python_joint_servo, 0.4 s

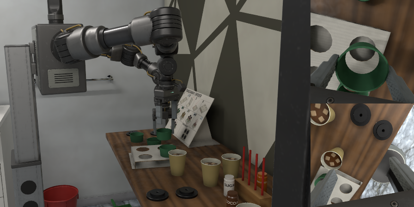R joints 108 51 -116 128 -73 1 43, 415 -330 287, 0 0 -100, -85 -53 0, 93. L joints 83 -5 -116 64 -64 4 58, 548 18 126, 0 0 -100, 97 -23 0, 80. Torso joints 887. Base. Camera -119 -1550 614, 36 91 -20, 93 -37 -1
right.servo_j([1.877, 0.883, -2.029, 2.230, -1.282, 0.020, 0.751])
right.gripper.move(0.093)
left.servo_j([1.443, -0.081, -2.026, 1.122, -1.113, 0.068, 1.019])
left.gripper.move(0.080)
torso.move(0.887)
base.move(0.000, 0.000, 0.000)

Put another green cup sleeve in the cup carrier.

right.servo_j([1.877, 0.885, -2.029, 2.231, -1.282, 0.019, 0.751])
left.servo_j([1.353, -0.113, -2.073, 0.990, -1.054, 0.065, 0.947])
left.gripper.move(0.072)
